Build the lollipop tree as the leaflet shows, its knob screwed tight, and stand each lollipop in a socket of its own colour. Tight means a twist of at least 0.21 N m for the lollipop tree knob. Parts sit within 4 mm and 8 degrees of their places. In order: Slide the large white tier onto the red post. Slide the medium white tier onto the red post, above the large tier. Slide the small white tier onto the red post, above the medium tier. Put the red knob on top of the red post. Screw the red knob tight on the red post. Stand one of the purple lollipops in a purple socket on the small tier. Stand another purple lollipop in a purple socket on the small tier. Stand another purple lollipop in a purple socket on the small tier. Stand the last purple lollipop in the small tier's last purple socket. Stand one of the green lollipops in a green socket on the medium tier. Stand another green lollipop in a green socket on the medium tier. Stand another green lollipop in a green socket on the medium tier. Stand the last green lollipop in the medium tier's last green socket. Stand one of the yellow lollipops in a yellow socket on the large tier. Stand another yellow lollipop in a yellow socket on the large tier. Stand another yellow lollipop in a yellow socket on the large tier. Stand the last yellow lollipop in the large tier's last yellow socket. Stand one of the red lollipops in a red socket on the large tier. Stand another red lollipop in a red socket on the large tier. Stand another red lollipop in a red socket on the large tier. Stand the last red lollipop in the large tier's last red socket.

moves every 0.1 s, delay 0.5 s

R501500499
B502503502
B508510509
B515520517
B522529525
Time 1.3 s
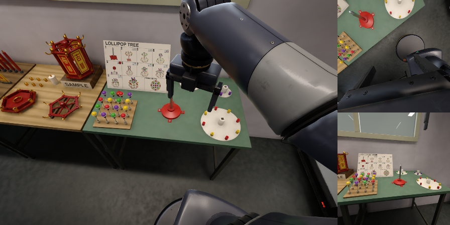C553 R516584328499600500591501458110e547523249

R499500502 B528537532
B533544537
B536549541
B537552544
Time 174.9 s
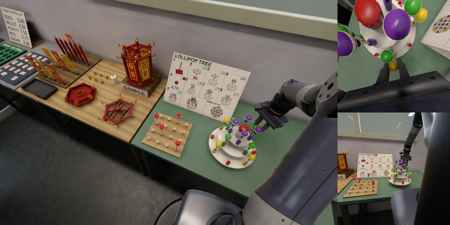C553 R602653347487599496467500594025e577542293

R499511499
R500508499
R500503499500500500516
R500500499
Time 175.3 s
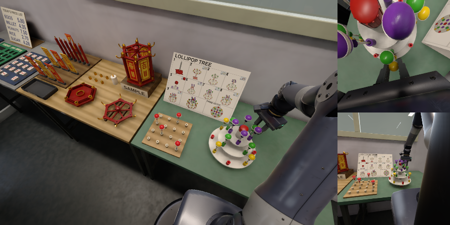C553 R602656347487599495467500594025e577543294

hold
hold
R500497499
R500486499
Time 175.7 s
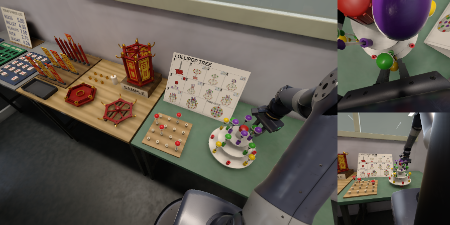C553 R602660347487599495467500594025e578545296

R501473500
R504460502500499500500
R507452505500498501500
R509450511500497501500
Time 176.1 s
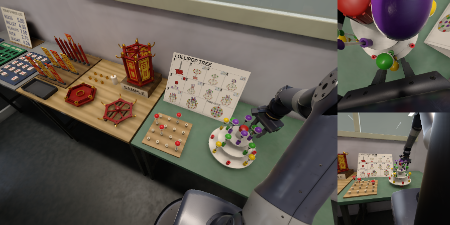C553 R602660347487599495467500594041e578545296

R508454517499497501500
R497464521499497501500
R482477522499497502500
R464489523499496502500
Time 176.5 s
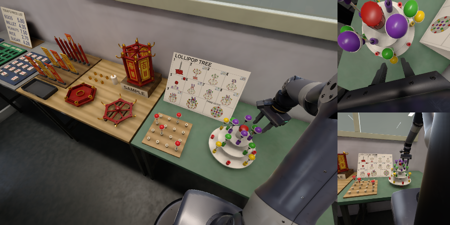C553 R603647348487599495466500594041e576541292

R451498523500495502500
R444504520500494502500
R443508516499494502500
R442511513499495502500
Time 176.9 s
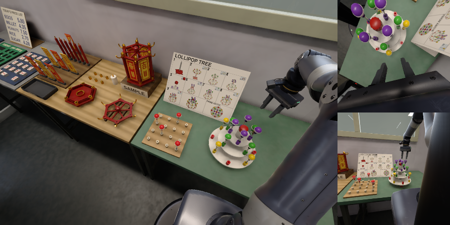C553 R603629356486599494462500592041e574539290

R442512511499495502500
R442513510499495502500
R443515509499494503500
R444517508500495503500
